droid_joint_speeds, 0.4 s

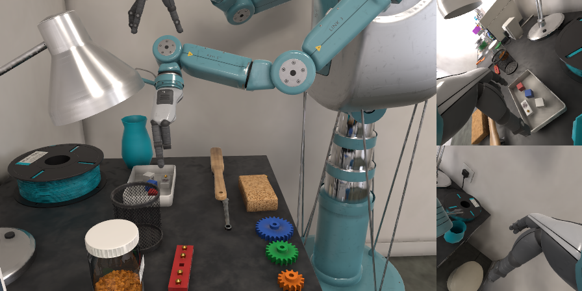R joints 72 -1 -48 84 21 -104 50, 567 6 324, 0 0 -100, 100 0 0, 96, tips 15 -12 123, 21 106 124, 4 106 125. L joints 42 -1 -16 67 -29 -108 95, 541 265 86, 0 0 -100, 0 -100 0, 72, tips 15 12 123, 15 -105 124, 6 -44 74. Torso joints 337. Camera 457 1041 413, -4 -93 -38, -100 5 0

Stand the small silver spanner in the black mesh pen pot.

[0.00, 0.00, 0.00, 0.00, 0.00, 0.00, 0.00, 0.00, 0.000, 0.000, 0.000, 0.000, 0.000, 0.000, 0.000, 0.000, 0.000, -0.03, 0.02, -0.01, 0.06, 0.01, 0.00, -0.05, 0.30, -0.001, -0.017, 0.004, 0.000, 0.006, 0.003, 0.000, 0.000, 0.000, 0.000]
